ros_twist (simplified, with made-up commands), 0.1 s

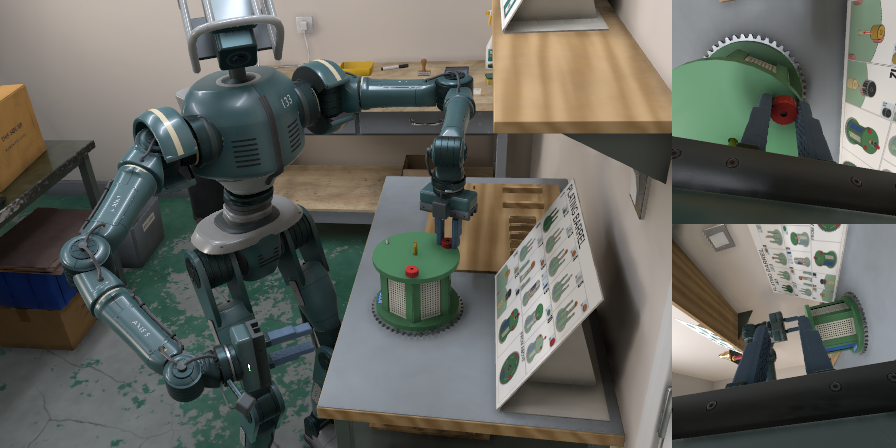R 565 -239 186, 27 96 -1, -1 -1 -100, 30. L 486 196 155, 0 0 -100, 95 32 0, 25. Base. Camera 1310 -681 905, -71 50 -50, 62 78 -8

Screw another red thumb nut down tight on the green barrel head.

right_twist: {linear: {x: 0.000, y: 0.000, z: 0.000}, angular: {x: 0.00, y: 0.00, z: 0.00}}
right_gripper: {position: 0.030}
left_twist: {linear: {x: 0.000, y: 0.000, z: 0.000}, angular: {x: 0.00, y: -0.01, z: -1.99}}
left_gripper: {position: 0.000}
cmd_vel: {linear: {x: 0.000, y: 0.000}, angular: {z: 0.00}}
